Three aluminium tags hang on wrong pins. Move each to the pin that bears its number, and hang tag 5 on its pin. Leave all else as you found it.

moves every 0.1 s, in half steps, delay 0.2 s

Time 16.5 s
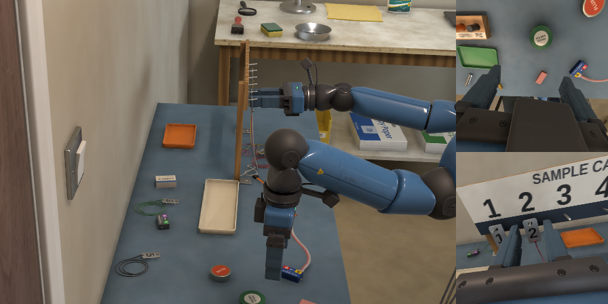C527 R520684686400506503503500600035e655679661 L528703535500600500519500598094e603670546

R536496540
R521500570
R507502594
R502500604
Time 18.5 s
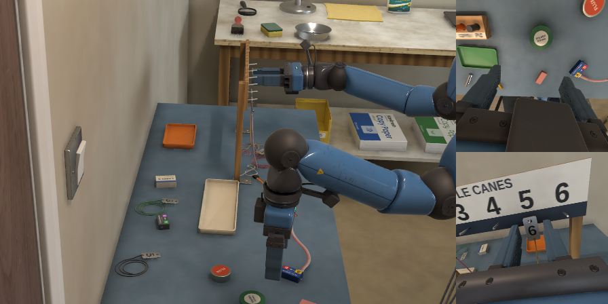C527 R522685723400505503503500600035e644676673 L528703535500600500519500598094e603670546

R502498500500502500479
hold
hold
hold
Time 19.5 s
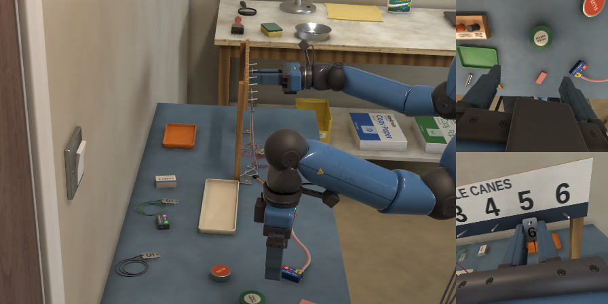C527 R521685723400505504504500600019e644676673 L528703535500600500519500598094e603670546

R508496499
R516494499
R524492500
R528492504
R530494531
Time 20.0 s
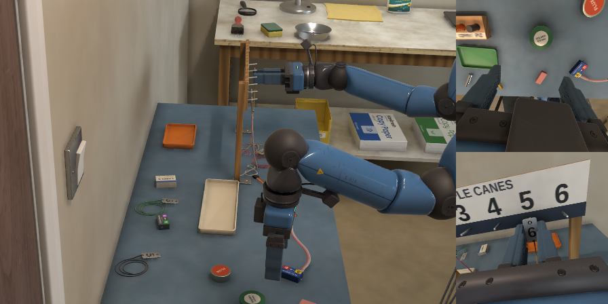C527 R524684723400505504504500600019e645676672 L528703535500600500519500598094e603670546

R523496558
R501500557500498500500
R483504544
R484502524
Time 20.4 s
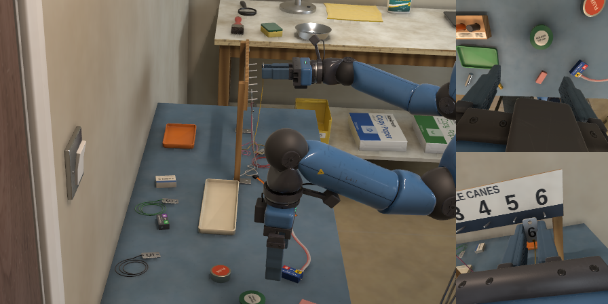C527 R529683730400505504504500600019e646676674 L528703535500600500519500598094e603670546

hold
hold
hold
hold
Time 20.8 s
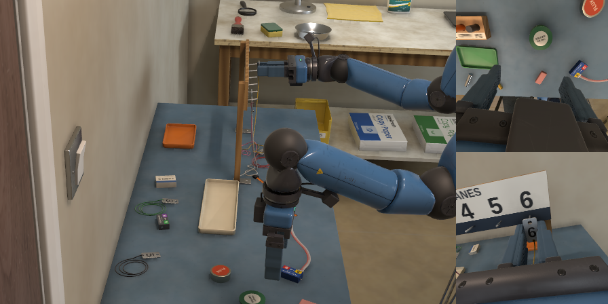C527 R526684736400505503503500600019e642674679 L528703535500600500519500598094e603670546

hold
hold
R496500501
R492500501
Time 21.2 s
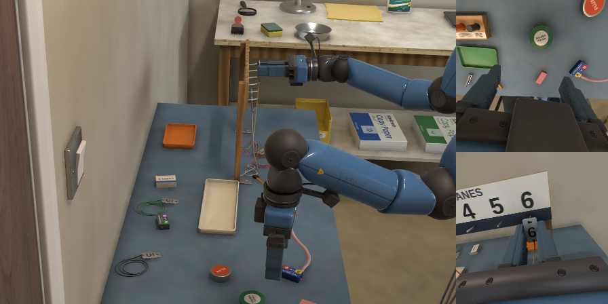C527 R527683736400505503503500600019e642674678 L528703535500600500519500598094e603670546

R488502500
R486504500
R484504499
R484504501
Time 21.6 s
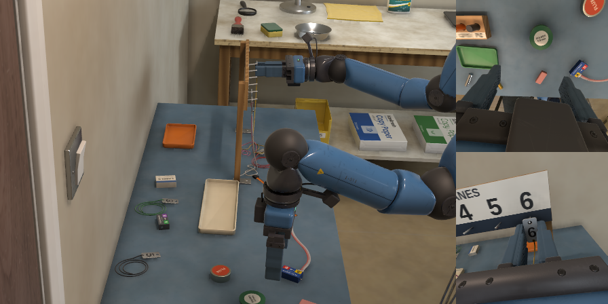C527 R524684736400505503503500600019e641674679 L528703535500600500519500598094e603670546

R490502500
R496500499
hold
hold
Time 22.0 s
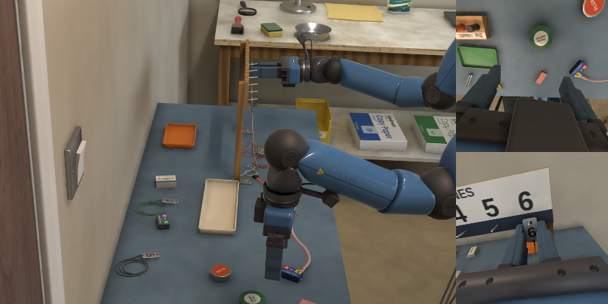C527 R521685736400505503503500600019e639673681 L528703535500600500519500598094e603670546

R502500500500500500516
hold
hold
hold
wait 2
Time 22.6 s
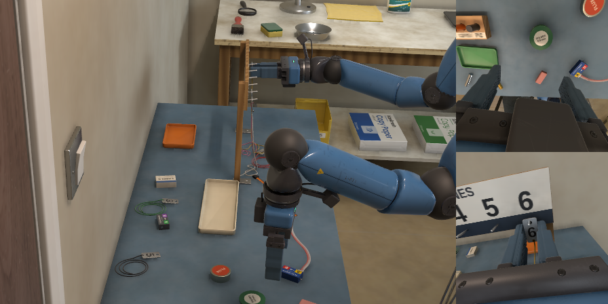C527 R521685736400505503503500600026e639673681 L528703535500600500519500598094e603670546

R502498500
R514498500
R529498498
R535498497
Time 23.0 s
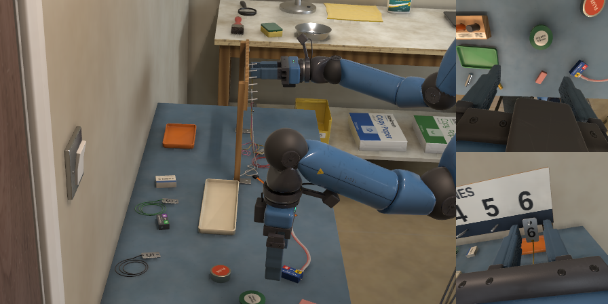C527 R522684736400505503503500600035e639673681 L528703535500600500519500598094e603670546

R537496498
R546494493500496500500
R550494490500492500500
R532494493
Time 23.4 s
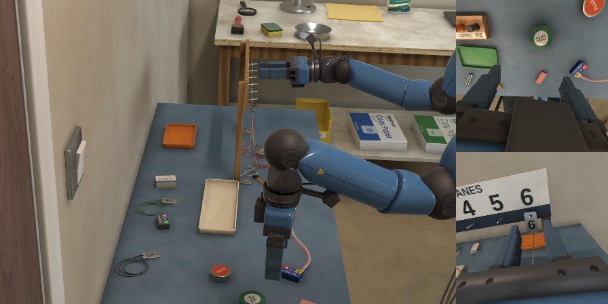C527 R529684736400505503503500600035e644675678 L528703535500600500519500598094e603670546

R511496498
hold
hold
B500500499
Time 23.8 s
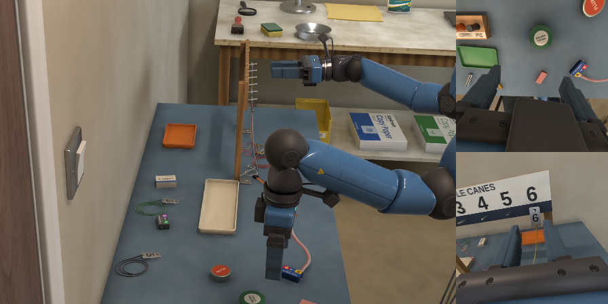C527 R536683734400505499499500600035e648676675 L528703535500600500519500598094e603670546

R500500500 B504498492
B510495479
B516491466
B522488454
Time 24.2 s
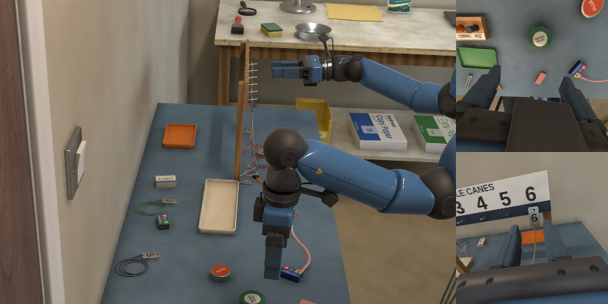C527 R536683735400505500500500600035e648676676 L528703535500600500519500598094e602670547

B527485443
B530484436
B531483433
B530483434
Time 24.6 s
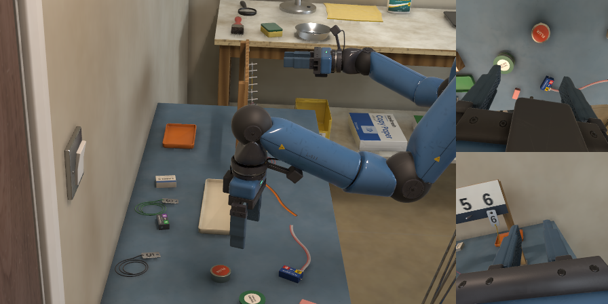C527 R548683760401505514514500599035e651676685 L512703564500600500533500594094e587670564

B528483437
B525486444
B521489454
B516492466
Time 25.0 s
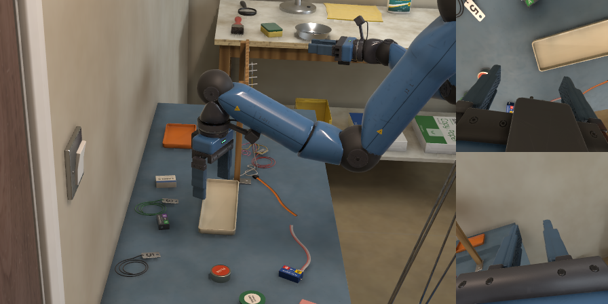C527 R572683793406506534534500594035e657676699 L496703608500600500551500586094e570670593

B509495480
hold
hold
hold
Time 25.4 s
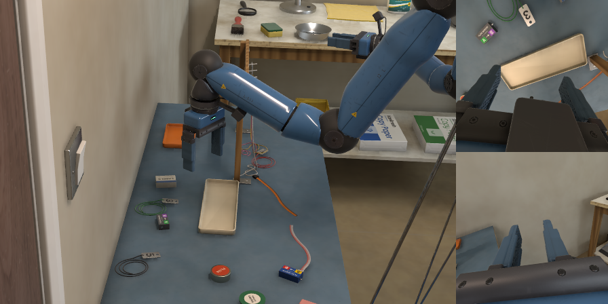C527 R587684809410506544544500590035e661676705 L491703634500600499560500580094e564670609

hold
hold
hold
hold
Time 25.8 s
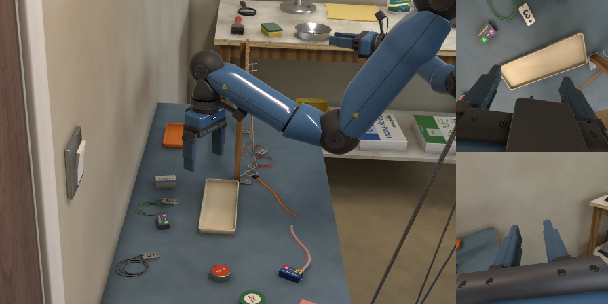C527 R587683807410505544544500590035e662676705 L492703632500600500561500580094e564670609

hold
hold
L486506472500486500460
L472512445500470500460
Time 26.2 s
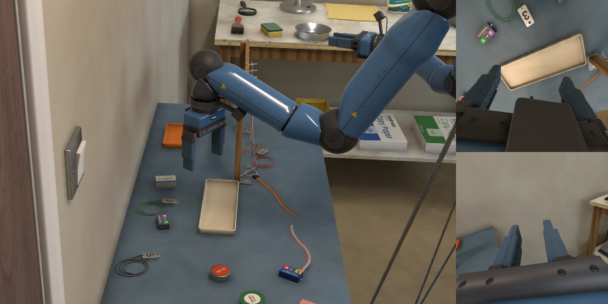C527 R587683808410505544544500590035e662676705 L492703633500600500560500580094e564670609

L468512436500464500460
L468514436500466500460
L468516434500466500460
L468518434500466500500
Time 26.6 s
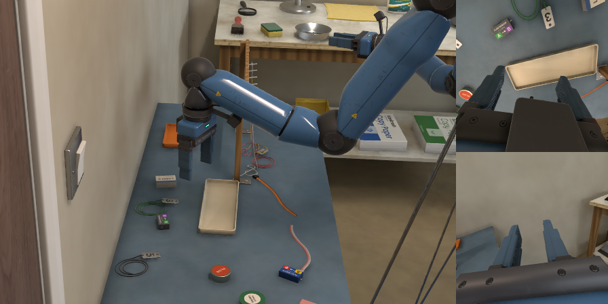C527 R587683808410505544544500590035e662676705 L487705623500600500545500589076e562669606

L468520436500466502500
L468524436500466502500
L468528436500466500500
L468530436500466500500
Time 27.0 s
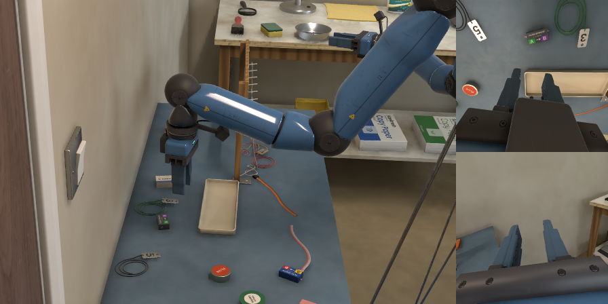C527 R587683808410505544544500590035e662676705 L479710609500600500520500598036e557667601

L468534436498466500500
L468536436498464500500
L469538436500464502500
L471534441500468502500
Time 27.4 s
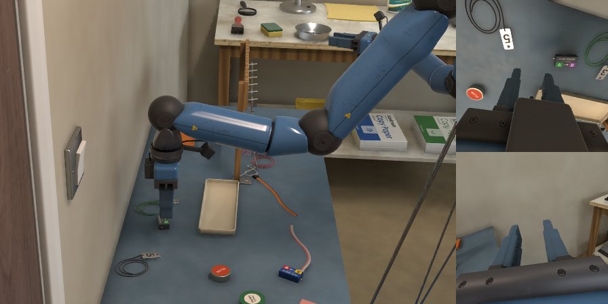C527 R587683808410505544544500590035e662676705 L472717594501600500493500600036e551664596

L482520463500482502500
hold
hold
L502498502
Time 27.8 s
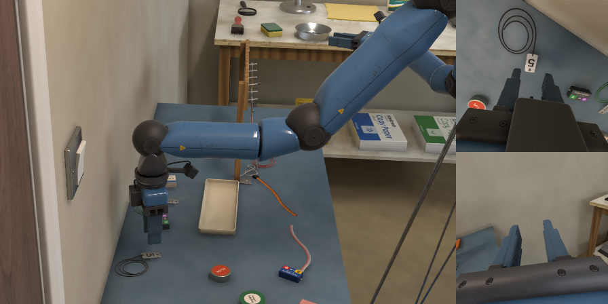C527 R587683808410505544544500590035e662676705 L466723583500600500472500596036e545659591

hold
hold
L498528498500498498500
L498552498
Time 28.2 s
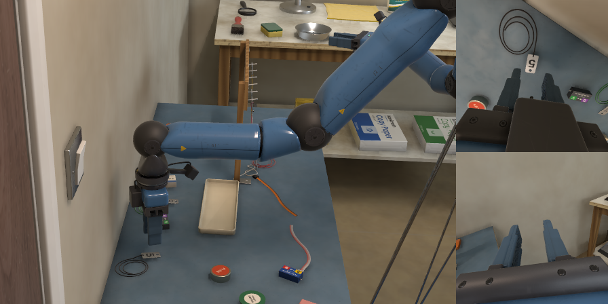C527 R587683808410505544544500590035e662676705 L466724582500600500471500596036e546659591

L498550498
L498536498
L500522500
L502510500
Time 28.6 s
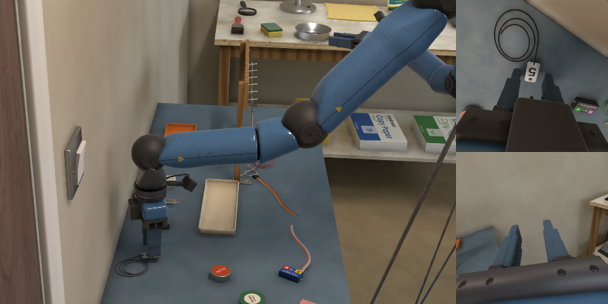C527 R587683808410505544544500590035e662676705 L466732582501600500470500596036e543657590

L500504500
hold
hold
L500502500500500500479
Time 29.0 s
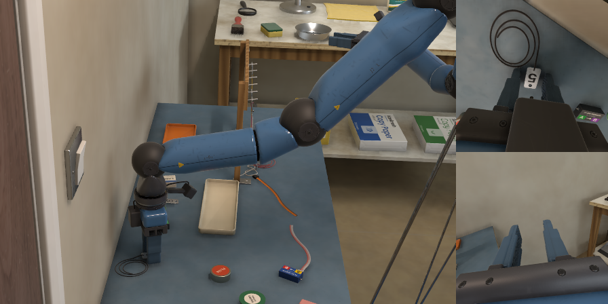C527 R587683808410505544544500590035e662676705 L466735582500600500471500596036e542656590

hold
hold
hold
hold
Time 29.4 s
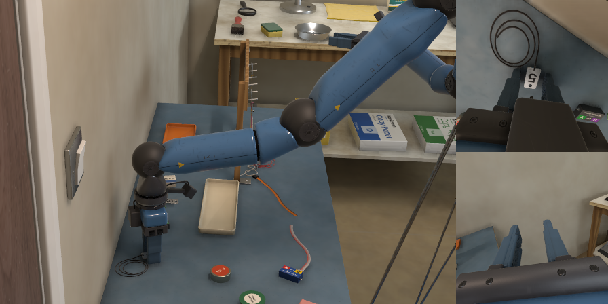C527 R587683808410505544544500590035e662676705 L466735582500600500470500596030e543657590

hold
L500502500500500500492
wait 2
L502474500
L504446503498502500500
L515440510490512500500
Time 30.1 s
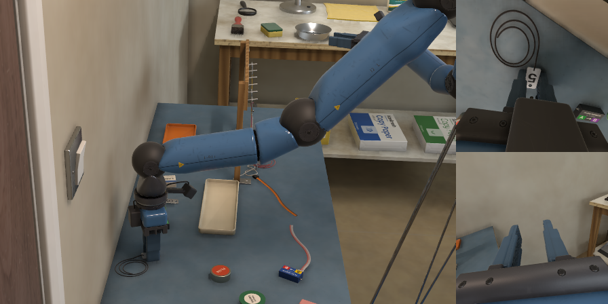C527 R587683808410505544544500590035e662676705 L466735582500600500470500596020e543656590

L529450521480522499500
L536458526476528498500
L536462528476530498500
L534464526476528498500
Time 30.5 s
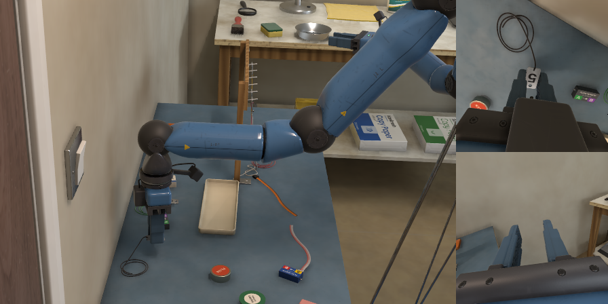C527 R587683808410505544544500590035e662676705 L469724584499600492479507598020e549662594

L534464526474528500500
L534464526474530500500
L534462526476530498500
L534462528476528498500
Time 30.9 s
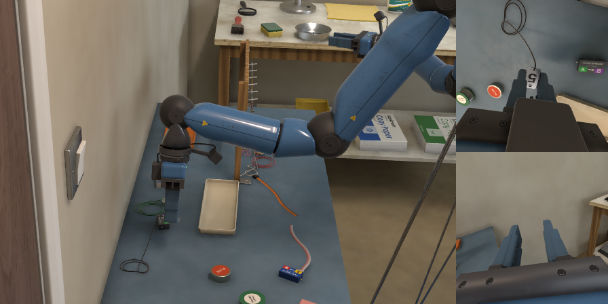C527 R587683808410505544544500590035e662676705 L477716590496597474501526597020e559668600

L534464528474528500500
L532464527474528500500
L534464526476528498500
L534466526476528498500
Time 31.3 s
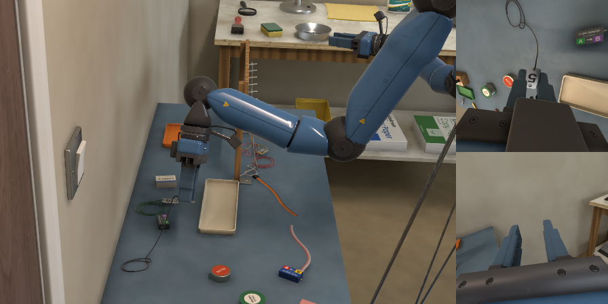C527 R587683808410505544544500590035e662676705 L484707596488590458522544587020e567672604

L534468526474528500500
L536468526474528500500
L538468526476528500500
L539468524476526500500
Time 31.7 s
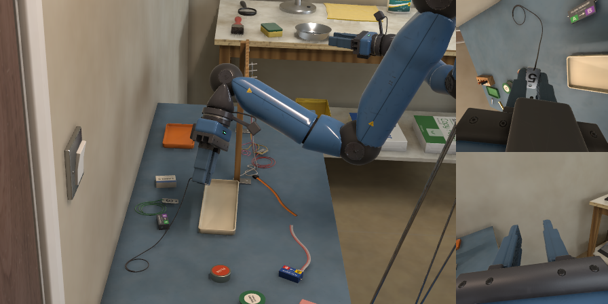C527 R587683808410505544544500590035e662676705 L492699602477581445540559570020e576675607

L539470522474526500500
L539472524474526500500
L541474525474526500500
L543476523474526500500
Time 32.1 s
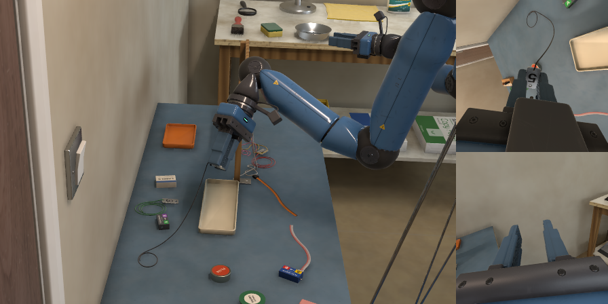C527 R587683808410505544544500590035e662676705 L501692608465569437553571547020e586677606

L545478521471526502500
L547480522471526502500
L547480522474526500500
L547482524474524500500
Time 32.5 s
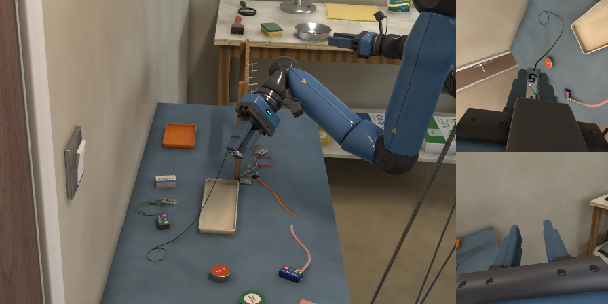C527 R587683808410505544544500590035e662676705 L509687613453557433559577524020e596679603

L546486528471524502500
L541488537471524502500
L536488544472524500500
L532490552472524498500
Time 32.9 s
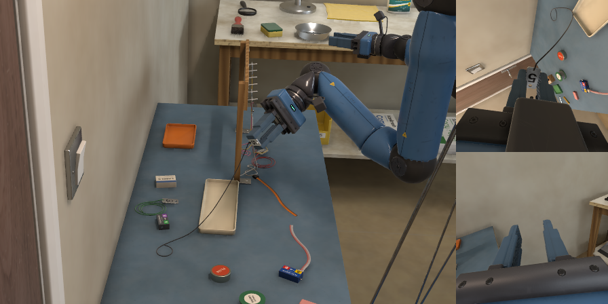C527 R587683808410505544544500590035e662676705 L520683619439542433560580495020e603679596

L529490559472524500500
L526492567472524500500
L521492572474526498500
L518494578474526498500
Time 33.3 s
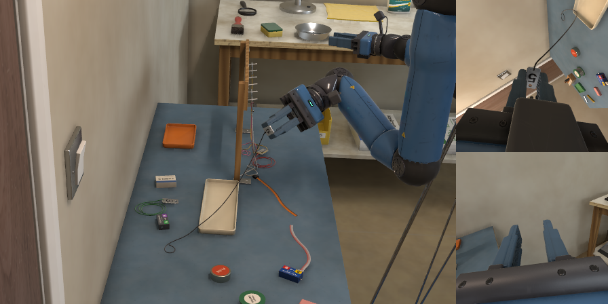C527 R587683808410505544544500590035e662676705 L529680631425526440555574463020e604679594

L515496583472524498500
L512496589472524498500
L511496595472524498500
L509498599472524498500
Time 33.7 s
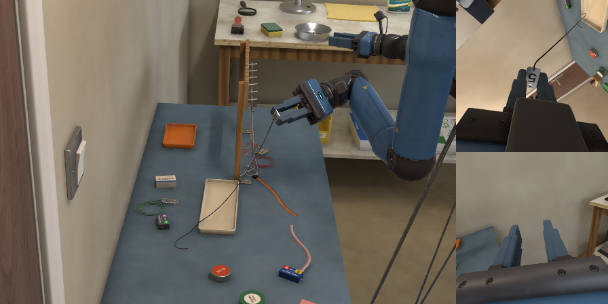C527 R587683808410505544544500590035e662676705 L533679648414515451547563438020e602679600

L506498602472526498500
L504500604472526496500
L503500608470526495500
L503500610470526495500
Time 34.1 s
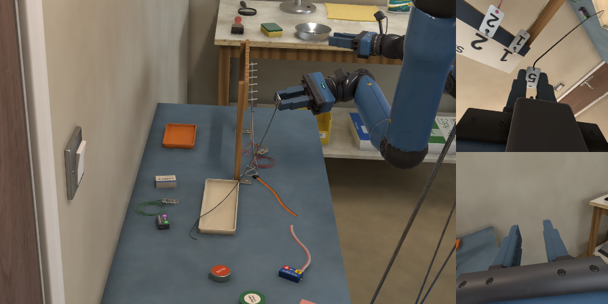C527 R587683808410505544544500590035e662676705 L535678667407507463536549420020e601678611

L503500610472524496500
L503502610472524496500
L503502610472526496500
L501504609472526498500
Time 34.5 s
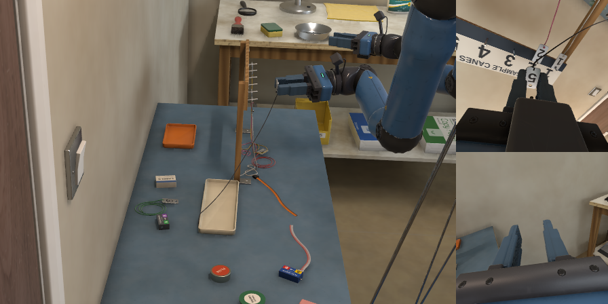C527 R587683808410505544544500590035e662676705 L536678694402503482519525405020e600675625

L498504601474524496500
L496502562485516496500
L497502520
hold
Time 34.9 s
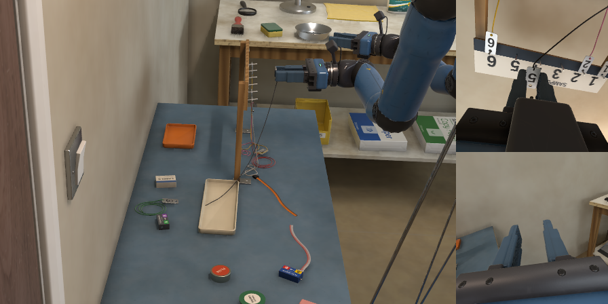C527 R587683808410505544544500590035e662676705 L537679718400503499501504400020e600669639

hold
hold
hold
L476508508498502502500
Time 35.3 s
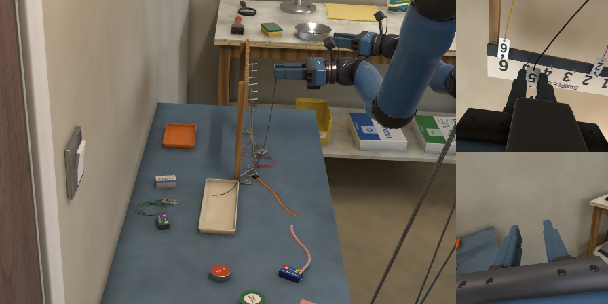C527 R587683808410505544544500590035e662676705 L537679721400504502498502400020e600668640

L455516515496502501500
L466512511
hold
hold
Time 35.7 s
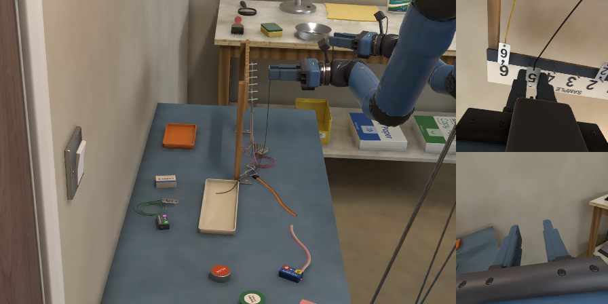C527 R587683808410505544544500590035e662676705 L533680722400504503498500400020e598667642

hold
hold
hold
hold
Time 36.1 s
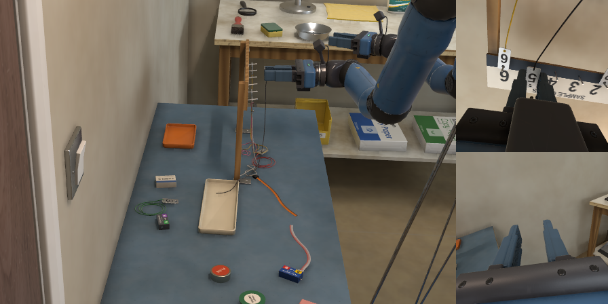C527 R587683808410505544544500590035e662676705 L530681723400504503497500400020e598667643

hold
hold
hold
hold
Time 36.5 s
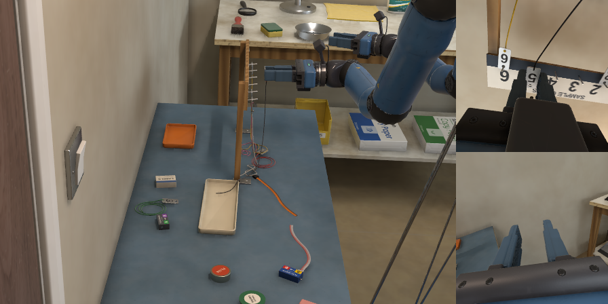C527 R587683808410505544544500590035e662676705 L530682723400504503497500400020e598667643

L498500500
L486504502
L477506503
L484504501
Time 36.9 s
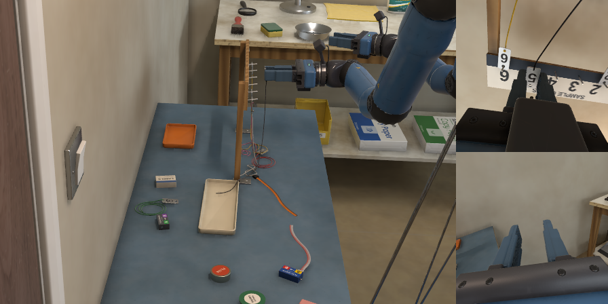C527 R587683808410505544544500590035e662676705 L530682723400504503497500400020e598667643

hold
hold
hold
hold
